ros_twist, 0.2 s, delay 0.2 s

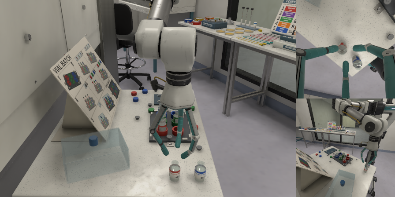R 465 -133 90, -1 0 -100, -100 8 1, 38, tips 0 -25 199, 22 13 200, -22 13 200. Base. Camera 709 395 536, -27 -85 -45, -95 31 -1

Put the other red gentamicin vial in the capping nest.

twist: {linear: {x: -0.001, y: -0.002, z: 0.000}, angular: {x: 0.00, y: 0.00, z: 0.00}}
gripper: {position: 0.038}
thumb: {thumb_x: 0.000, thumb_y: 0.000, thumb_z: 0.000}
index: {index_x: 0.000, index_y: 0.000, index_z: 0.000}
middle: {middle_x: 0.000, middle_y: 0.000, middle_z: 0.000}
cmd_vel: {linear: {x: 0.000, y: 0.000}, angular: {z: 0.00}}
